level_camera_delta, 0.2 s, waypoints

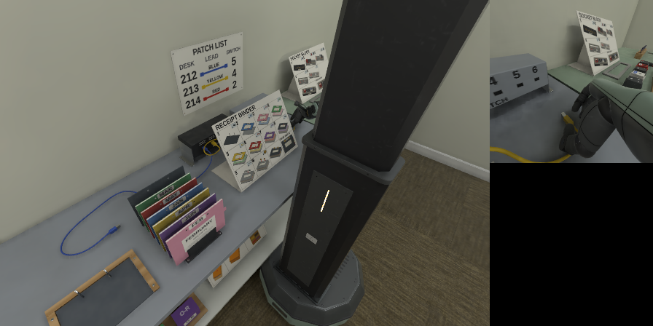R 257 730 1141, -49 85 18, 29 -3 96, 17, tips 22 30 128, 23 81 130, 8 53 90, -13 48 80. Base. Camera 1552, 0 67 74, 100 0 0

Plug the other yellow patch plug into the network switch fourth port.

R494518505501502499501t500500500i500500500m500500500r500500499 B500500500
